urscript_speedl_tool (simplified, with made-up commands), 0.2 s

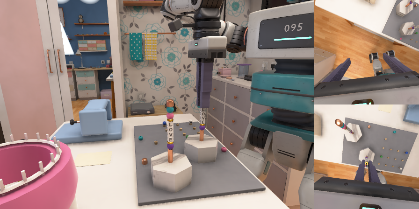R 122 130 512, 0 100 0, -18 0 98, 13. L 402 13 319, 0 100 0, -63 0 78, 128. Base. Camera 1078, -1 25 97, 100 2 0

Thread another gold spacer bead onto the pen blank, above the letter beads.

right: speedl(in_tool([0.000, 0.000, 0.000, 0.00, 0.00, 0.00]), a=5)
right: rq_move(204)
left: speedl(in_tool([0.000, 0.000, 0.000, 0.00, 0.00, 0.00]), a=5)
left: rq_move(0)
set_base([0.000, 0.000, 0.00])
